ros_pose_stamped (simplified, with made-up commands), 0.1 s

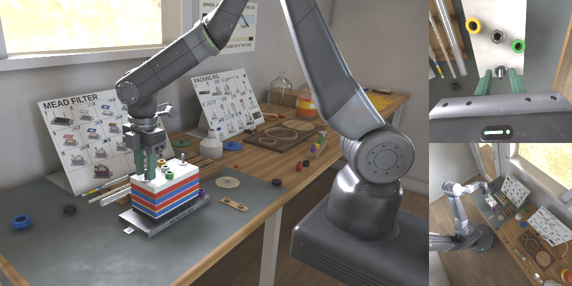R 524 247 145, 0 1 -100, -100 -1 0, 33. Base. Camera -87 732 522, 58 -73 -36, -77 -63 3
pose: {position: {x: 0.5235, y: 0.2475, z: 0.1445}, orientation: {x: -0.709, y: 0.705, z: 0.004, w: 0.002}}
gripper: {position: 0.0332}
base: {forward: 0.0000, left: 0.0000, turn_left: 0.000}

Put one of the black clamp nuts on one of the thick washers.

pose: {position: {x: 0.5275, y: 0.2643, z: 0.1501}, orientation: {x: -0.725, y: 0.689, z: 0.019, w: 0.004}}
base: {forward: 0.0001, left: 0.0002, turn_left: 0.000}
